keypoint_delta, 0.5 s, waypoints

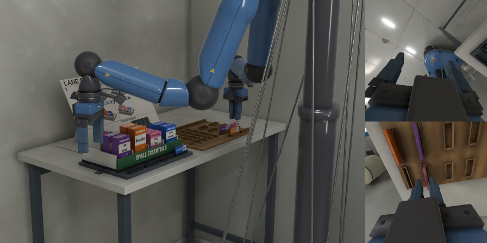R 225 583 2347, 0 100 0, -78 0 63, 18. L -257 464 1549, 0 100 0, 26 0 97, 94. Base. Camera 640, 0 25 97, 100 0 0

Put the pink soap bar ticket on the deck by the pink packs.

R500525500486499511513500489 L500500500 B500500500
